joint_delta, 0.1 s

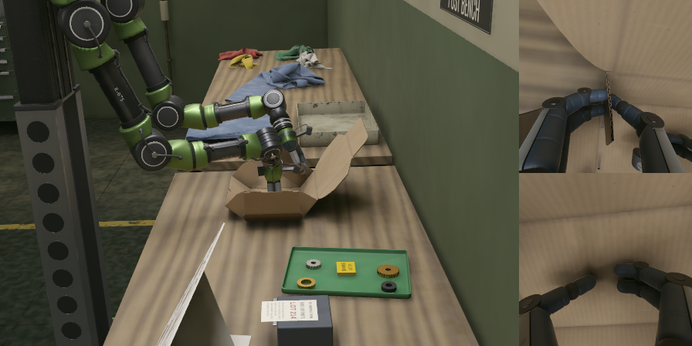R joints -22 14 76 37 -72 105, 534 31 0, 8 1 -100, -1 -100 -1, 23, tips 0 -20 125, 12 19 129, -12 21 127. L joints 0 11 88 41 -81 81, 618 152 64, 37 -1 -93, -1 -100 0, 0, tips 0 9 145, 12 -5 136, -12 -4 137. Torso joints 651. Base. Camera 572 -1882 819, -4 94 -35, 100 3 -5

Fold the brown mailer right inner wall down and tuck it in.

R501499477499515488502t500499503i500502501m500501503 L501389585536622374500t500483492i500511495m500510494 T499 B500500500
